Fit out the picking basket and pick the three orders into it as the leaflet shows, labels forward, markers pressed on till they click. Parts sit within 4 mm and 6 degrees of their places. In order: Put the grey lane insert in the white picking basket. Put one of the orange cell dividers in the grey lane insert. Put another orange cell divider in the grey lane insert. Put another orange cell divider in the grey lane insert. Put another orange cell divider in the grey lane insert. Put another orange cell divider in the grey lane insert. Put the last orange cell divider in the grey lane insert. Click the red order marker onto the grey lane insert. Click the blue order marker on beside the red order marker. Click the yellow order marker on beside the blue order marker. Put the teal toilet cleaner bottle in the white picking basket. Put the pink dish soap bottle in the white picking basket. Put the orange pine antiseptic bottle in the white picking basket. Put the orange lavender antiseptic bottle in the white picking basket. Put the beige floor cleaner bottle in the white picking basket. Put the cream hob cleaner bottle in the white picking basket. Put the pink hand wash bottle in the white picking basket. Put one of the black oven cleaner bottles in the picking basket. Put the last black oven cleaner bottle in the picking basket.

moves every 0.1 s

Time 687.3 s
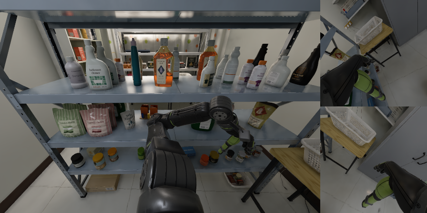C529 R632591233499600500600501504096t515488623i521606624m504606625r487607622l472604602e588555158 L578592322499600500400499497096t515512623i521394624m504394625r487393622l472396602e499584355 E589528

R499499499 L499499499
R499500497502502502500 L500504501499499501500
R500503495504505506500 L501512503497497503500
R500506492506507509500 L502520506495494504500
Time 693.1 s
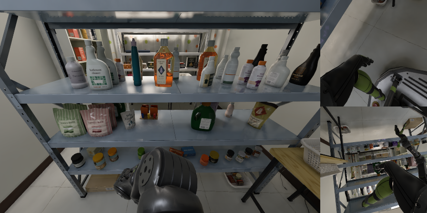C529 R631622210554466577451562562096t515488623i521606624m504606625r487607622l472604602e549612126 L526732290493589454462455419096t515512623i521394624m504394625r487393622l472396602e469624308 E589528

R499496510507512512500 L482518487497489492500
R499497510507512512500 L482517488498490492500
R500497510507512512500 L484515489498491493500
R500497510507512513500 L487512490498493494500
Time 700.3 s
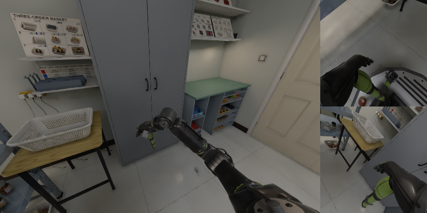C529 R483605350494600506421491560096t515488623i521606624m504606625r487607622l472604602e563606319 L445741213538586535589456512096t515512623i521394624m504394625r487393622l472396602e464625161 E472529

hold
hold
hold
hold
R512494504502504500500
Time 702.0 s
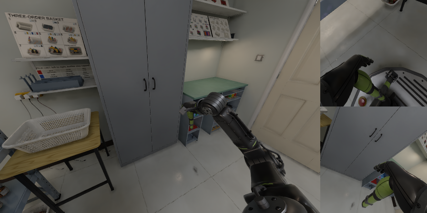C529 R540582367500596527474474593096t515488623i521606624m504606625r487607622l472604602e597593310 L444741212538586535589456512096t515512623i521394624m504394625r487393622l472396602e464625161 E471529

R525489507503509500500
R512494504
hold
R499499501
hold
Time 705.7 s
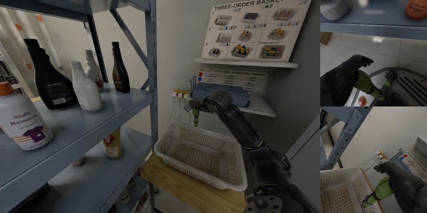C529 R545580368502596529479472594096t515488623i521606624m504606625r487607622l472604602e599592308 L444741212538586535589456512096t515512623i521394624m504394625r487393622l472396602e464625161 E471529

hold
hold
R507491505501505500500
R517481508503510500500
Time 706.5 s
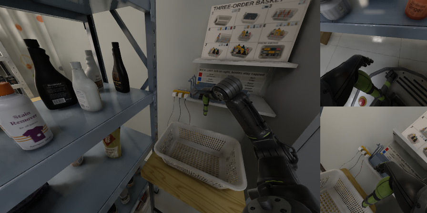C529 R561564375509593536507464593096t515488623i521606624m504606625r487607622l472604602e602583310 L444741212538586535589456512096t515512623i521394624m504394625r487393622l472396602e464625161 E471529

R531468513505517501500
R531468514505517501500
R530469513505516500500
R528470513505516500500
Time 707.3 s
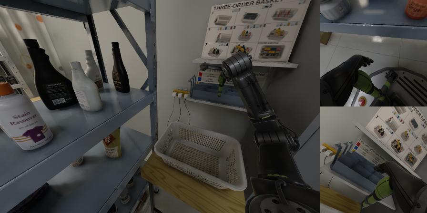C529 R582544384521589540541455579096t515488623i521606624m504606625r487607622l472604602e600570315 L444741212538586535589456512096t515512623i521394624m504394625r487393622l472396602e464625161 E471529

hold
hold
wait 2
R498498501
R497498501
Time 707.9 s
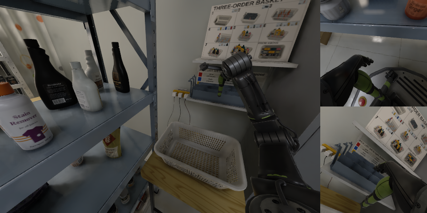C529 R582543384521589540541455579096t515488623i521606624m504606625r487607622l472604602e600570315 L444741212538586535589456512096t515512623i521394624m504394625r487393622l472396602e464625161 E471529

hold
hold
hold
R506501513
R513503527
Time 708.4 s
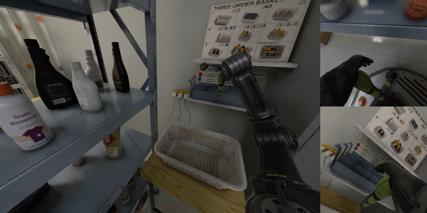C529 R583544386521589540541455579096t515488623i521606624m504606625r487607622l472604602e600570316 L444741212538586535589456512096t515512623i521394624m504394625r487393622l472396602e464625161 E471529

R518506538
R521507544
R522507546
R521507545
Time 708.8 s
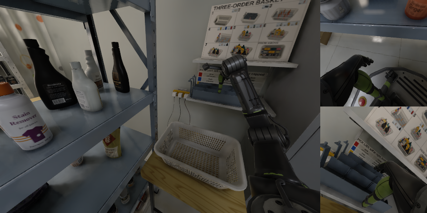C529 R593547404521590539541455579096t515488623i521606624m504606625r487607622l472604602e595570319 L444741212538586535589456512096t515512623i521394624m504394625r487393622l472396602e464625161 E471529

R518509541500500500500
R514513535498500501500
R510519527496500502500
R506522521494500503500
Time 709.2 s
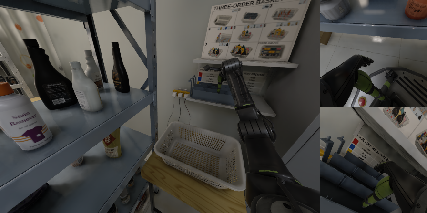C529 R600553419518592536542460581096t515488623i521606624m504606625r487607622l472604602e588567324 L444741212538586535589456512096t515512623i521394624m504394625r487393622l472396602e464625160 E471529

R504522516494500503500
R502520511495500502500
R502519508496500502500
R502516506497500502500
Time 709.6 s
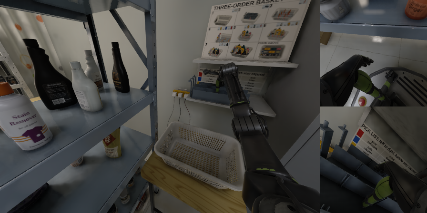C529 R602563424514595527544469584096t515488623i521606624m504606625r487607622l472604602e584566327 L444741212538586535589456512096t515512623i521394624m504394625r487393622l472396602e464625160 E471529

R501509503
hold
R499499500500500500500
hold
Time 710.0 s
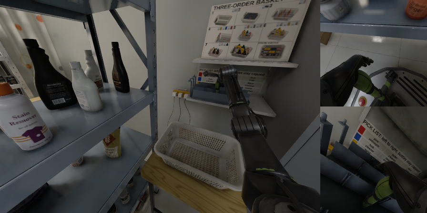C529 R602565425513596526544471585096t515488623i521606624m504606625r487607622l472604602e583566327 L444741212538586535589456512096t515512623i521394624m504394625r487393622l472396602e464625160 E471529

hold
hold
hold
R499498499
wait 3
Rt500505501i500495501m500495500r500495500l500497502
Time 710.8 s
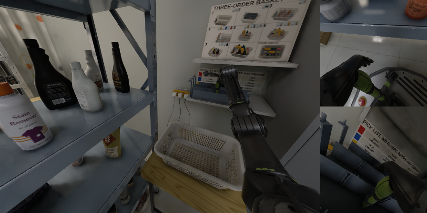C529 R602565425513596526544471585096t515488623i521605624m504606625r487607622l472604602e583566327 L444741212538586535589456512096t515512623i521394624m504394625r487393622l472396602e464625160 E471529

hold
Ri500493501m500495500r500495500l500497502
Rt500506500i500494500m500495500r500495500l500496502
Rt500506500i500497500m500495500r500495500
Rt500506500i500502500m500495500r500495500l500497501
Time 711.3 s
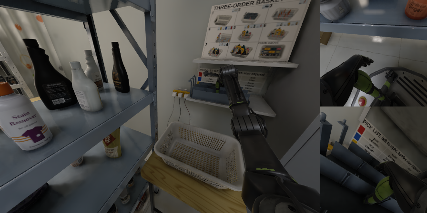C529 R603565425513596526544471585086t515497624i521597625m504598625r488598622l472599605e583566327 L444741212538586535589456512096t515512623i521394624m504394625r487393622l472396602e464625160 E471529

Rt500506500m500495500r500495500
Rt500506500i500501500m500495500r500495500
Rt500506500m500495500r500495500l501491504
Rt500502500m500495500r499500500l501485504
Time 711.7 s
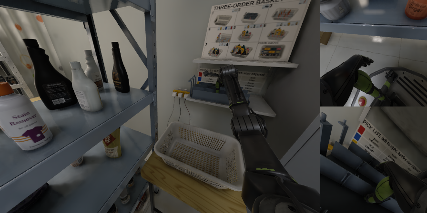C529 R602565425513596526544471585079t515503624i521600625m504593625r488594621l472596606e583566327 L444741212538586535589456512096t515512623i521394624m504394625r487393622l472396602e464625160 E471529

Rt500509501i500496501m500498500r500499500l500497502
Rt501527499i500487502m500495500r500497500l500501500
Rt500524500i500489502m500497500l501500500
Rt500522499m500494500l501497501
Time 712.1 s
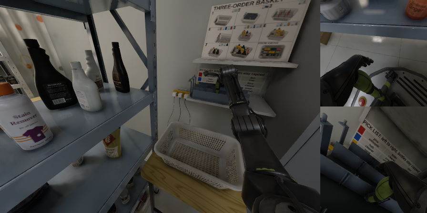C529 R602565425513596526544471585075t516504625i521596626m504592625r487593621l472594607e583566327 L444741212538586535589456512096t515512623i521394624m504394625r487393622l472396602e464625161 E471529

Rt500523498i499491501m500493499r500496500
Rt500525498i499490501l500496501
R498497499t501526498
R497491498t501527498m500493500r500495500
R493488491t501528497i500490501
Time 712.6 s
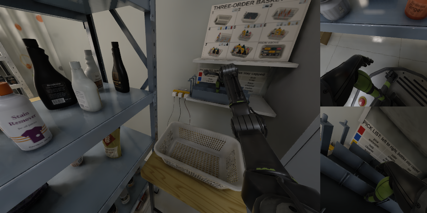C529 R602564424513596525544471585074t517504625i520594626m504591625r487591621l472593608e583565327 L444741212538586535589456512096t515512623i521394624m504394625r487393622l472396602e464625160 E471529

R487490478t500530497m500492500
R483492467t499532496i500488501m501491499r501495500l500497502
R481494462t499533496i500488501e525515482
R480495460t499534495i500488501
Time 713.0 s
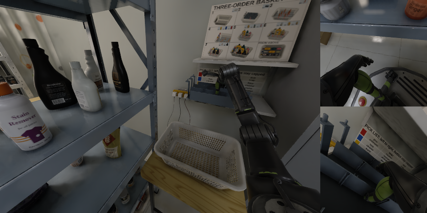C529 R594562410514595526544470585073t517504625i521593626m504590625r487591621l472592608e591571321 L444741212538586535589456512096t515512623i521394624m504394625r487393622l472396602e464625160 E471529

R479496460t499536495i500488501m500491499l501497501
R479496460
R479496460t498538494i500487501m500490499r500495500
R479496460t498539493i500486501
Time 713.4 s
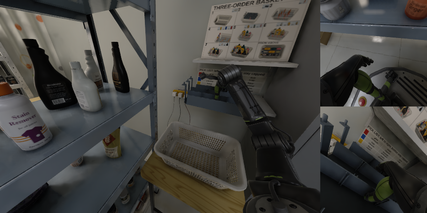C529 R585562393514595526544470585072t517504625i521592626m504590625r487591621l472592608e599575315 L444741212538586535589456512096t515512623i521394624m504394625r487393622l472396602e464625160 E471529

R479496460t499540493m501489499r500494500l501496501
R478497461t499541492i500485501e515496487
R478500462t499542492i500484501e522485482
R478508464t499543491m500488499l500497501e523478479
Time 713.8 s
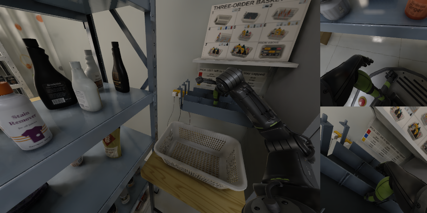C529 R576563376514595526543470585072t516504625i521592626m504590625r487591621l472592608e606572309 L444741212538586535589456512096t515512623i521394624m504394625r487393622l472396602e464625160 E471529

R477517469e520481480
R477527476500500501500e513495485
R478536483e506508491
R480540489e503506494
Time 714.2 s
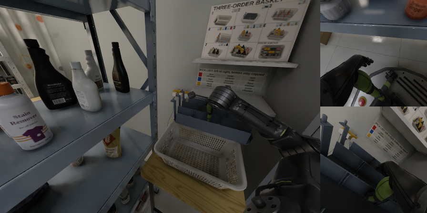C529 R567578366513596526544470585072t516504625i521592626m504590625r487591621l472593608e612570302 L444741212538586535589456512096t515512623i521394624m504394625r487393622l472396602e464625161 E471529

R481541492e503507495
R483542492e498515498
R484543493e495522499
R486542495e496521498
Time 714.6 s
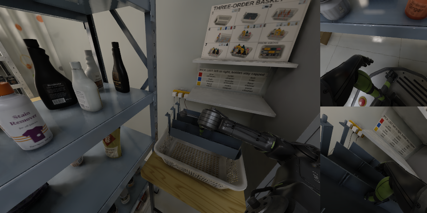C529 R560598363513596526544471585072t516504625i521592626m504590625r487591621l472593608e612576301 L444741212538586535589456512096t515512623i521394624m504394625r487393622l472396602e464625161 E471529

R489539496e496518497
R492536497e497515496
R495535498e499514494
R496536499e498514494
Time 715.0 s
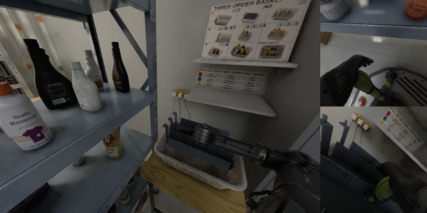C529 R558615362513596526544471585072t516504625i521592626m504590625r487591621l472593608e610584299 L444741212538586535589456512096t515512623i521394624m504394625r487393622l472396602e464625161 E471529

R498536499e499513493
R499535499t498543491l501496502e498514492
R499535500500500499500e497517492
R498533500e496519492
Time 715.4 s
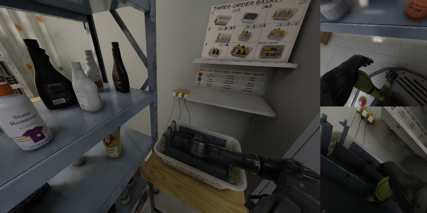C529 R558631362514596526544471585072t515504625i521592626m504590625r487591621l472592608e609591296 L444741212538586535589456512096t515512623i521394624m504394625r487393622l472396602e464625161 E471529

R498529499l501494502
R499519499
R499506500
hold
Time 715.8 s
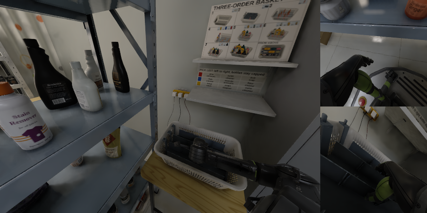C529 R557639362514596526544471585072t515504625i521592626m504590626r487591621l473592608e608596293 L444741212538586535589456512096t515512623i521394624m504394625r487393622l472396602e464625161 E471529

hold
R499498500
R499502500
R499508501499499500500l500495502
R498513501
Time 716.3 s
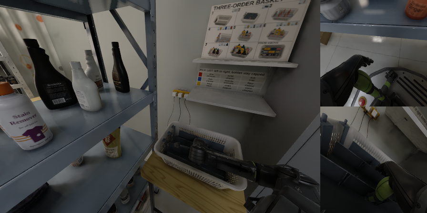C529 R558641362513596525543472586072t515504625i521592626m504590626r487591621l472592608e608596293 L444741212538586535589456512096t515512623i521394624m504394625r487393622l472396602e464625161 E471529

R498514501499499500500
R498512501498499500500
R499508501499499500500
R499504500
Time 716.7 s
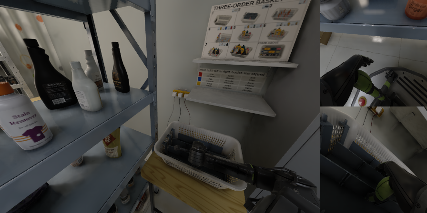C529 R557647362513596523542473587072t515504625i521592626m504590626r487591621l472592608e607599292 L444741212538586535589456512096t515512623i521394624m504394625r487393622l472396602e464625161 E471529

R499504500
R499504500
R499504500
R498503500
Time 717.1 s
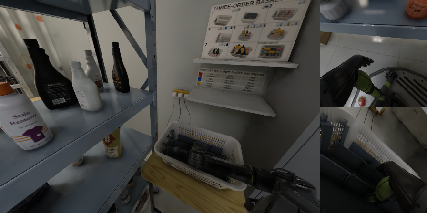C529 R557649362513596524542473587072t515504624i521592626m504590626r487591621l472592608e607600291 L444741212538586535589456512096t515512623i521394624m504394625r487393622l472396602e464625161 E471529

hold
hold
R499500499
R499498499
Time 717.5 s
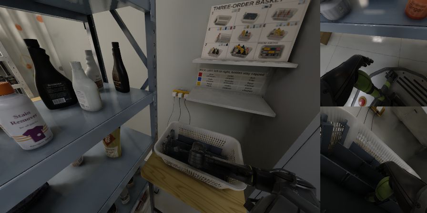C529 R557649362513596523542474587072t515504624i520592626m504590626r487591621l472592608e607600291 L444741212538586535589456512096t515512623i521394624m504394625r487393622l472396602e464625161 E471529

R499496500i501485501m501489498r501493501l499496501
R499494500
hold
Rr501495500
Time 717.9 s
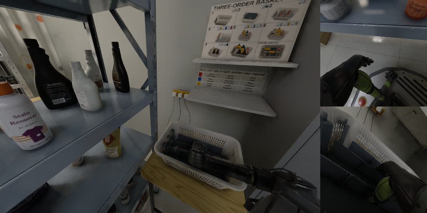C529 R557648362513596524542473587072t515504624i521591626m504590625r488591622l472591609e607599291 L444741212538586535589456512096t515512623i521394624m504394625r487393622l472396602e464625161 E471529

hold
R498497501
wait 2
R499498500
R498498499
R498499499499500499500
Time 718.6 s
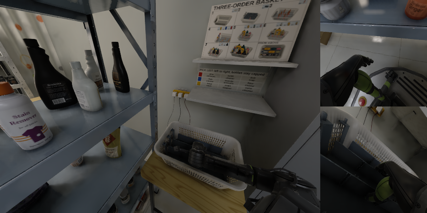C529 R557648362513596524542473587072t515504624i521591626m504590625r488591622l472591609e607600291 L444741212538586535589456512096t515512623i521394624m504394625r487393622l472396602e464625161 E471529

R498499499499501499500
R499500500
R499500500
R499501500
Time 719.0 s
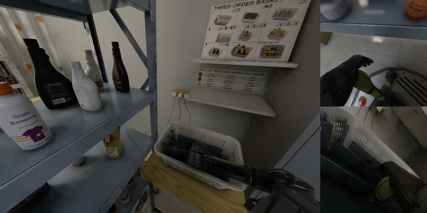C529 R557649362514596523543474587072t515504624i521591626m504590625r488591622l472591609e606601291 L444741212538586535589456512096t515512623i521394624m504394625r487393622l472396602e464625161 E471529

R499502500
hold
hold
R499498501
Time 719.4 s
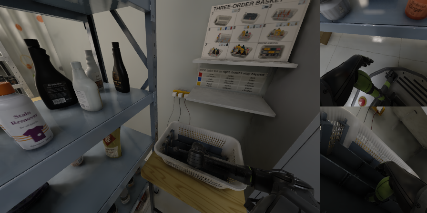C529 R557649362514596523543473587072t515504624i521592626m504590625r488591622l472591608e606601292 L444741212538586535589456512096t515512623i521394624m504394625r487393622l472396602e464625161 E471529

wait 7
R499498500
R499499500t499535495i500488501m500491499r500496500l500498501
Rt499514500i500496501m500497500r500499500l500499500
Rt500499500i500501500m500501500r500501500l500501500
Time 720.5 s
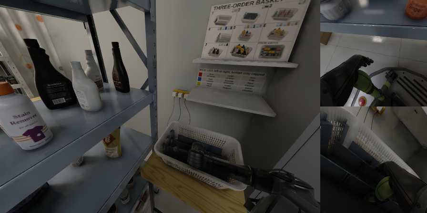C529 R557649362514596523543473587074t515503624i521593626m504590626r488591622l473591608e606601292 L444741212538586535589456512096t515512623i521394624m504394625r487393622l472396602e464625161 E471529

Rt500497500i500502500m500503500r500503500l500502499
Rt500496500i500504501m500505500r500505500l499505498
Rt500486498i500508499m500513499r500510500l499511495
Rt500488499i500509498m500511500r500509500l500510495
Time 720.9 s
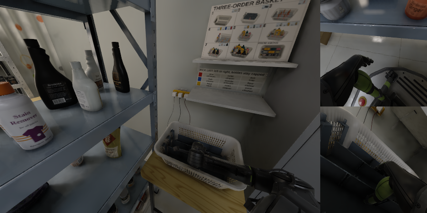C529 R557648362514596523543473586093t515492624i521600626m504600625r488599622l472598606e606601292 L444741212538586535589456512096t515512623i521394624m504394625r487393622l472396602e464625161 E471529

Rt500493500i500509497m500507500l500508496
Rt500500501i500509496r500503499
Rt500502501i500504499l499501500
R499498500i500499501
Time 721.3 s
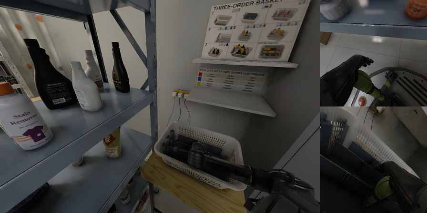C529 R557649362514596523543473587096t515490624i521607624m504603625r487604621l472603603e606601292 L444741212538586535589456512096t515512623i521394624m504394625r487393622l472396602e464625161 E471529

R499490500i500497501
R498480500i500496501
R498472500
R498469499
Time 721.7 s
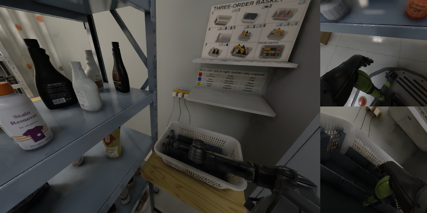C529 R557639362514596523543473586096t515490624i521599626m504603625r487604621l472603603e607598293 L444741212538586535589456512096t515512623i521394624m504394625r487393622l472396602e464625161 E471529

R496464496
R493461493e502487509
R490457494499498500500
R487455498498495500500
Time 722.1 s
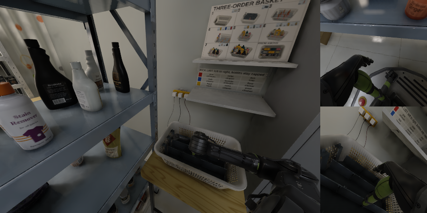C529 R554622359513597523540474588096t515490624i521599626m504603625r487604621l472603603e608593297 L444741212538586535589456512096t515512623i521394624m504394625r487393622l472396602e464625161 E471529

R485461513497490500500
R484470529496485500500
R484476538495483500500
R485478539495482500500
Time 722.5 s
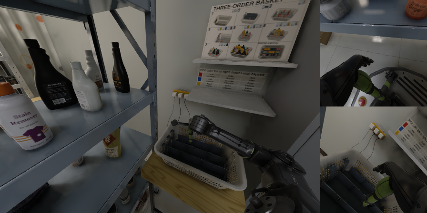C529 R548609371509598518520480596096t515490624i521599626m504603625r487604621l472603603e604590304 L444741212538586535589456512096t515512623i521394624m504394625r487393622l472396602e464625161 E471529

R485480539496482501500
R485481538496483501500
R487484531497486500500
R490488524498489500500
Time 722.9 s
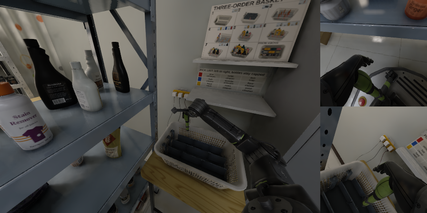C529 R542601386505599514497486599096t515490624i521599626m504603625r487604621l472603603e597589312 L444741212538586535589456512096t515512623i521394624m504394625r487393622l472396602e464625161 E471529

R494494514499494501500
R497497505
hold
hold
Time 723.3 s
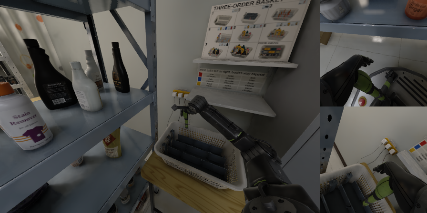C529 R541600388503599514494487599096t515490624i521599626m504603625r487604621l472603603e595588314 L444741212538586535589456512096t515512623i521394624m504394625r487393622l472396602e464625161 E471529

hold
R499500500
R499501500
hold
hold
